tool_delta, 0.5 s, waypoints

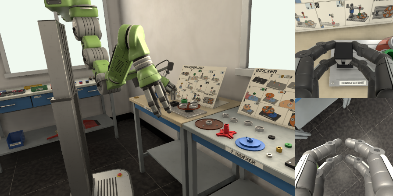R 35 209 604, 33 93 -15, -16 -10 -98, 4, tips 18 -10 147, 18 10 147, -18 10 147, -18 -10 147. L 157 333 1376, 63 71 32, 45 0 -90, 24, tips 18 19 146, 18 -21 146, -18 -21 146, -18 20 146. Base. Camera 455, -2 26 97, 100 8 0

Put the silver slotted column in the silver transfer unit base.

R499500499500500500499t500500500i500500499m500500499r500500500 L496505506501500499485t500484493i500522491m500521492r500479492
